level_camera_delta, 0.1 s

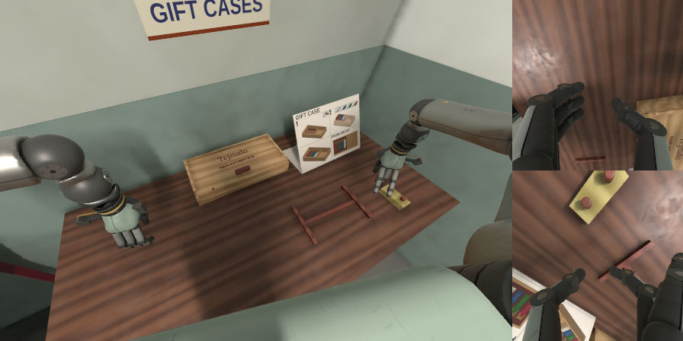R 515 616 489, -1 100 1, -25 1 -97, 35, tips 0 -28 145, 23 103 129, 0 25 147, -23 98 133. L -332 530 213, 1 100 0, -21 0 98, 39, tips 0 30 145, 23 -28 147, 0 -27 147, -23 -28 146. Base. Head -12 50. Camera 1541, 0 77 64, 100 0 0

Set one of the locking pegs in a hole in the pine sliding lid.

R554502495500507500499i500500500m500500499r500503497 L500500500500500500501t500500500i500500500m500499500r500500500 B500500500
